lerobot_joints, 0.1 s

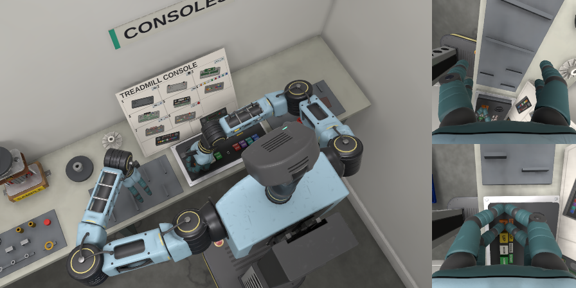R joints 69 12 -93 102 68 -65 91, 348 120 73, 0 37 -93, 100 0 0, 0, tips 19 -6 132, 19 8 132, -19 9 131, -19 -7 131. L joints 69 87 -79 125 -97 83 55, 367 343 130, 0 0 -100, 96 28 0, 112, tips 19 66 131, 19 -66 131, -19 -66 131, -19 66 131. Torso joints 676. Base. Camera -118 263 1435, 34 -17 -92, -45 -89 0
{"right_j1.pos": 68.7, "right_j2.pos": 12.3, "right_j3.pos": -93.0, "right_j4.pos": 102.0, "right_j5.pos": 67.8, "right_j6.pos": -65.3, "right_j7.pos": 90.7, "right_grip.pos": 0, "right_thumb_x.pos": 18.6, "right_thumb_y.pos": -5.9, "right_thumb_z.pos": 131.5, "right_index_x.pos": 18.6, "right_index_y.pos": 7.8, "right_index_z.pos": 131.6, "right_middle_x.pos": -18.6, "right_middle_y.pos": 9.3, "right_middle_z.pos": 130.8, "right_ring_x.pos": -18.6, "right_ring_y.pos": -6.7, "right_ring_z.pos": 131.0, "left_j1.pos": 68.7, "left_j2.pos": 86.8, "left_j3.pos": -78.6, "left_j4.pos": 125.2, "left_j5.pos": -96.8, "left_j6.pos": 82.7, "left_j7.pos": 55.2, "left_grip.pos": 100, "left_thumb_x.pos": 18.6, "left_thumb_y.pos": 66.1, "left_thumb_z.pos": 131.2, "left_index_x.pos": 18.6, "left_index_y.pos": -65.6, "left_index_z.pos": 131.3, "left_middle_x.pos": -18.6, "left_middle_y.pos": -65.7, "left_middle_z.pos": 131.3, "left_ring_x.pos": -18.6, "left_ring_y.pos": 65.9, "left_ring_z.pos": 131.0, "t1.pos": 676.4, "forward.pos": 0.0, "left.pos": 0.0, "turn_left.pos": 0.0}

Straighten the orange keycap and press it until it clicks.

{"right_j1.pos": 66.7, "right_j2.pos": 12.0, "right_j3.pos": -94.4, "right_j4.pos": 99.7, "right_j5.pos": 66.1, "right_j6.pos": -63.2, "right_j7.pos": 89.5, "right_grip.pos": 0, "right_thumb_x.pos": 18.6, "right_thumb_y.pos": -1.9, "right_thumb_z.pos": 129.5, "right_index_x.pos": 18.6, "right_index_y.pos": 1.8, "right_index_z.pos": 128.6, "right_middle_x.pos": -18.6, "right_middle_y.pos": 4.3, "right_middle_z.pos": 128.8, "right_ring_x.pos": -18.6, "right_ring_y.pos": -1.6, "right_ring_z.pos": 128.9, "left_j1.pos": 68.7, "left_j2.pos": 86.4, "left_j3.pos": -78.6, "left_j4.pos": 124.7, "left_j5.pos": -96.8, "left_j6.pos": 82.7, "left_j7.pos": 55.1, "left_grip.pos": 100, "left_thumb_x.pos": 18.6, "left_thumb_y.pos": 65.7, "left_thumb_z.pos": 131.5, "left_index_x.pos": 18.6, "left_index_y.pos": -66.0, "left_index_z.pos": 131.7, "left_middle_x.pos": -18.6, "left_middle_y.pos": -66.0, "left_middle_z.pos": 131.7, "left_ring_x.pos": -18.6, "left_ring_y.pos": 65.0, "left_ring_z.pos": 131.5, "t1.pos": 676.3, "forward.pos": 0.0, "left.pos": -0.1, "turn_left.pos": 0.0}
